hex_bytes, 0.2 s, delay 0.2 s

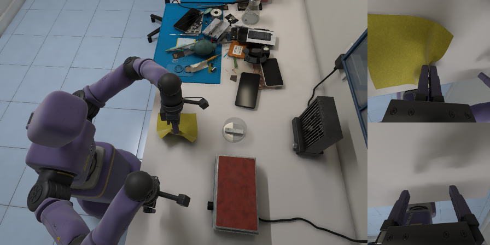R -129 647 83, 0 100 0, -11 0 -99, 68. L -68 645 298, 1 93 -36, -1 -36 -93, 2. Camera 700, -6 89 45, 100 6 0

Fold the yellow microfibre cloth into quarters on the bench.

8008008008008008000007F46DB7A76738017F4F80
